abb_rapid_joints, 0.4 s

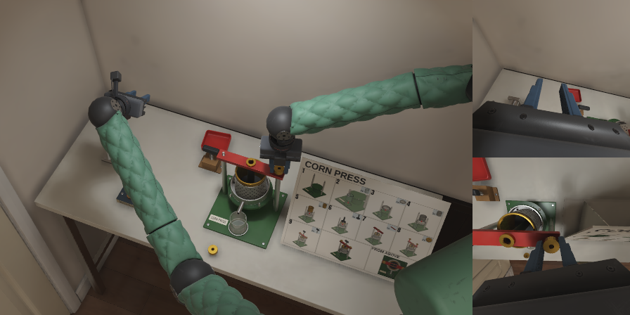R joints 93 17 -113 94 91 -68 -84, 756 77 1061, 0 0 -100, -34 -94 0, 29. L joints 42 14 12 71 43 -76 134, 1052 426 1135, 68 -46 -57, -55 -83 1, 34. Torso joints 903. Base. Camera -146 404 2482, 56 -12 -82, -23 -97 -1
T_ROB_R: MoveAbsJ [93.1,16.7,-113.0,94.1,91.0,-67.5,-83.6], vmax, fine, tool0;
T_ROB_R: g_MoveTo 29.2;
T_ROB_L: MoveAbsJ [42.2,13.8,12.0,70.9,43.2,-76.2,133.7], vmax, fine, tool0;
T_ROB_L: g_MoveTo 34.3;
Set_torso [903.0];
Set_base [0.0,0.0,0.0];

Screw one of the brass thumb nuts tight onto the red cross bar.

T_ROB_R: MoveAbsJ [93.7,16.4,-113.5,94.2,91.6,-67.2,-30.2], vmax, fine, tool0;
T_ROB_R: g_MoveTo 23.2;
T_ROB_L: MoveAbsJ [42.3,13.9,12.0,71.0,43.2,-76.4,133.9], vmax, fine, tool0;
Set_torso [899.8];
Set_base [0.0,0.1,0.0];
